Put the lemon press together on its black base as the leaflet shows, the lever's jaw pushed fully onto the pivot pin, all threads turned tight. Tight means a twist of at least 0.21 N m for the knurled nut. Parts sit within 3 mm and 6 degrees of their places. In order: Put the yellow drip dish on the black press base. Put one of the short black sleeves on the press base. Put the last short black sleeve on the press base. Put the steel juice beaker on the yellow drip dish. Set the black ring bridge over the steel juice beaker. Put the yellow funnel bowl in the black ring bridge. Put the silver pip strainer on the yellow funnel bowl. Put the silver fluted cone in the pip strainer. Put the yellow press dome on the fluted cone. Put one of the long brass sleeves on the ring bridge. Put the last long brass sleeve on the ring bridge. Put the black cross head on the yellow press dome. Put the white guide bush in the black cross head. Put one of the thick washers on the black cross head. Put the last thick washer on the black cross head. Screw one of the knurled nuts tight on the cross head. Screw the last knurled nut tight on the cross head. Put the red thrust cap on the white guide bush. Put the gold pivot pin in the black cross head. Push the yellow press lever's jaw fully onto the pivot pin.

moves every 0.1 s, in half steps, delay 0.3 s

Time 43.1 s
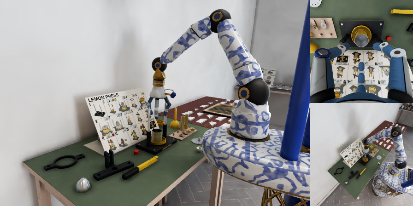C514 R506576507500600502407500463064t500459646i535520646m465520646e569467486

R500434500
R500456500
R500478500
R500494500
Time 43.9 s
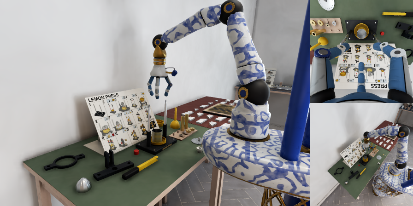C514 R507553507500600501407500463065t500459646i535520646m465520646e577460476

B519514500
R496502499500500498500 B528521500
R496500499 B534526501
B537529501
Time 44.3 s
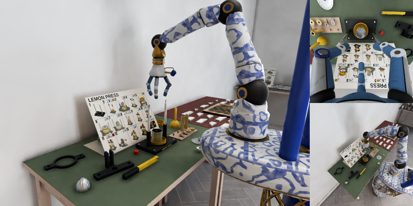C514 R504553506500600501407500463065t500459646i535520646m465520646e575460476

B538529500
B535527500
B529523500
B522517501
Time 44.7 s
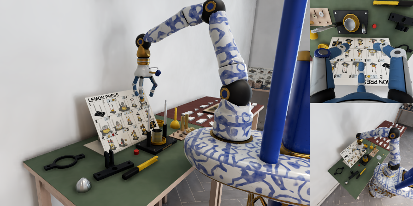C514 R485553502500600501407501463065t500459646i535520646m465520646e557460472

B513510500
hold
hold
hold
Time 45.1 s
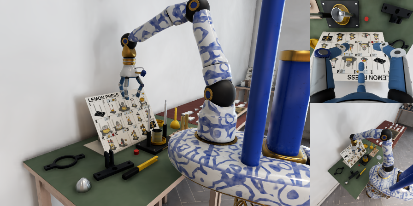C514 R470553498501600501407501463065t500459646i535520646m465520646e541460468

hold
hold
hold
R483502489t500498500i502501500m497501500
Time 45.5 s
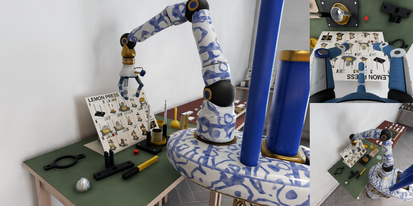C514 R470553498501600501407501463065t500459646i535520646m465520646e540460468

R463506478500502500500t500492500i507504500m492504500
R439508464500504500500t500487500i512507500m488507500
R420512451500506500500t500484500i515509500m486509500
R405514443500506502500t500483500i516509500m485509500
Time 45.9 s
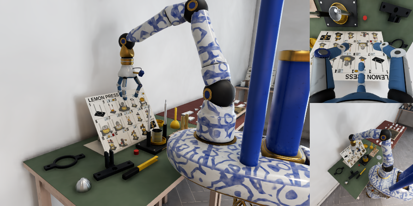C514 R468553496501600501407501463067t500458646i536521646m464521646e539460468

R400514442500506502500
R400514440498506502500
R400514438498506502500
R400514440500506502500
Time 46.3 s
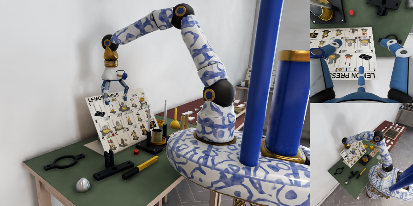C514 R450556486501600501405501467107t500438647i554531647m447531647e527466470

R398516440500506502500
R398520440499506504500
R402530443499506504500
R416552451500506502500
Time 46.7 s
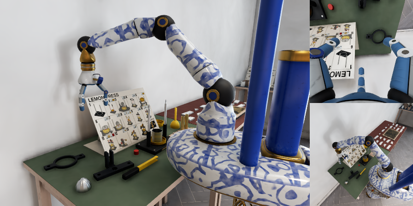C514 R428559473501600500404501472114t500435646i557533647m444533647e509477469

R435580464
R459600480
R481612491
R494618499
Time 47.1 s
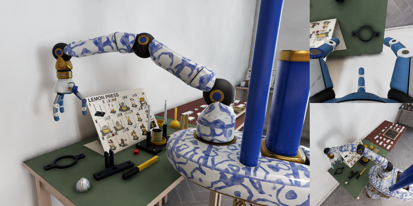C514 R408569461501600500403501476114t500435646i557533647m444533647e490494461

R498618502e488550514
R500608502500502502500
R502596502
R500572500
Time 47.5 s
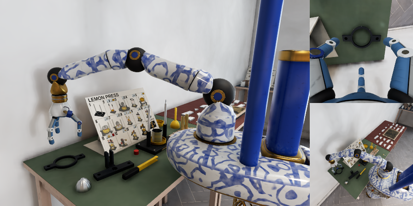C514 R404593459501600500403501476114t500435646i557533647m444533647e483508459

R500546500
R500522502
R500506502
hold
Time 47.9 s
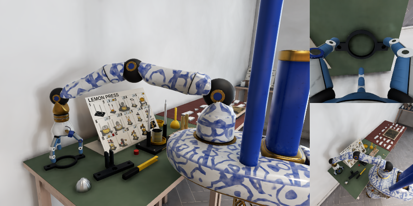C514 R404612459501600500403501477114t500435646i557533647m444533647e480519460

hold
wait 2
R500512498t500505500i498499500m502499500
R502524498502498500500t500507500i496498500m504497500
R502526500i496498500m504497500
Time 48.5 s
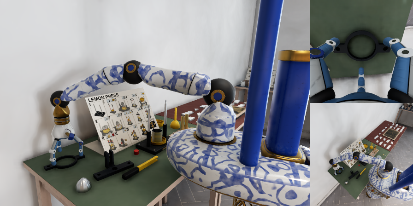C514 R404614459500600500403500477114t500435646i557533647m444533647e480521460

R502522500t500502500i496498500m504497500
R500514500i496498500m505498500
Rt500501500i496497500m505498500
Rt500502500i496497500m505498500
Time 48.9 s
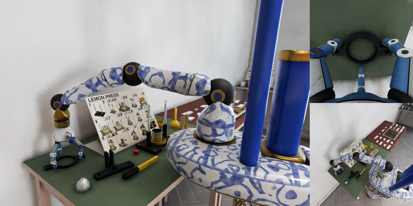C514 R405618459500600501403500476106t500441646i554531647m447530647e479523460

Rt500503500i495497500m501500500
Rt500503500i499500500
Rt500503500i500501500m499500500
Rt500501500i496498500m505497500
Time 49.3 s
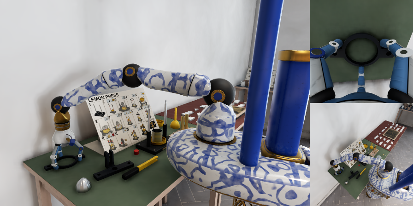C514 R405620459500600501403500476097t500443646i550528646m451528646e479524459

Rt500506500i488493500m512493500
R500496500t500512500i481489499m519489499
R500486500t500514499i480489498m519490498
R500474500i481490498
R500470500
R502472500
R502484500
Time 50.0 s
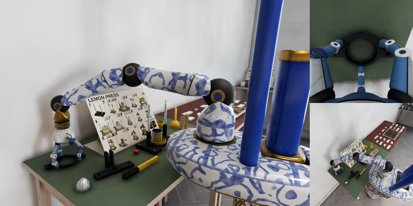C514 R405618459500600501403500476093t500444646i548527647m453527647e479523459

R500492500
hold
hold
R500480500
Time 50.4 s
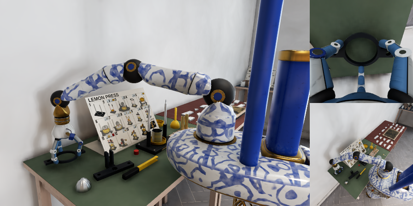C514 R405613459500600501403500476093t500444646i548527647m453527647e480519460

R500456500
R502428500
R502404500
R502390500
R502384500
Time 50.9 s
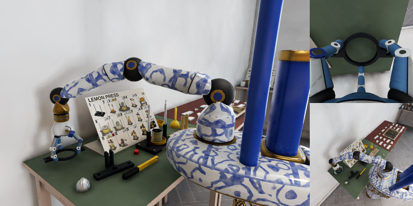C514 R404609459500600501403500476093t500444646i548527647m453527647e481517460

R506382503
R517386507e525450508
R541400520e543434523
R568420535500498500500
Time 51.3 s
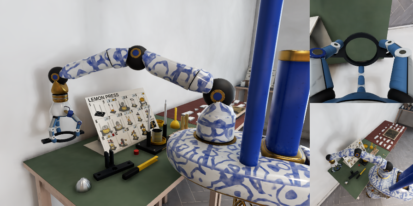C514 R405586459500600501403500476093t500444646i548527647m453527647e484505459

R588448544498496500500
R602472550498494498500
R606486550
R608490551500496498500
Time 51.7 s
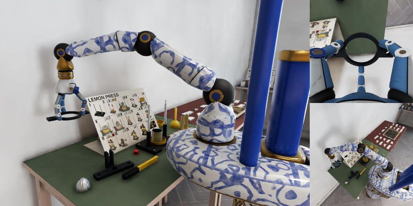C514 R413565463499600501403499476093t500444646i548527647m453527647e494490463

R607490553500496498500
R607490553500496498500
R607492553500496498500
R607492553498496498500i482489498m519491498
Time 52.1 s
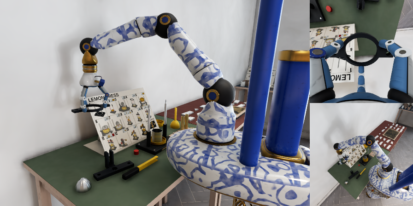C514 R435560474499600500404499472093t500444646i548527647m453527647e514473469

R607490553498496498500
R607490553500496498500
R608490551500496498500
R607490553500496498500
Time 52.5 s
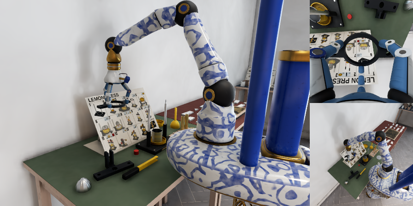C514 R458558485499600500405499469093t500444646i548527647m453527647e532462468

R607490553500496498500
R606490550500496498500
R598492547498496498500
R585496541
